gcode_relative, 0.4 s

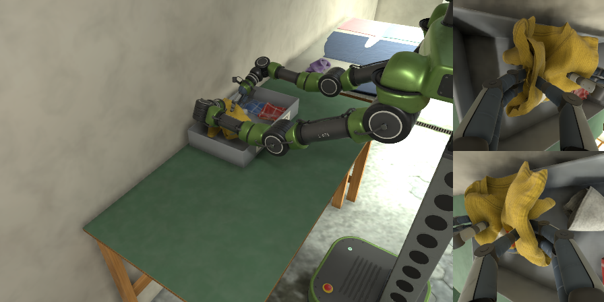R 810 -55 121, 30 44 -84, 16 -90 -41, 5, tips 0 -17 146, 12 6 147, -12 5 148. L 810 69 121, 32 -44 -84, -12 -90 42, 5, tips 0 15 145, 12 -7 147, -12 -6 146. Base. Camera -54 1087 1004, 49 -61 -62, -80 -60 -4

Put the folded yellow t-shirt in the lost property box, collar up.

T1 G91 G1 X-1.2 Y-0.6 Z-10.5 A-0.5 B1.0 C-0.5 S0.0
T2 G91 G1 X-1.4 Y-0.3 Z-10.5 A1.3 B0.8 C0.0 S0.0
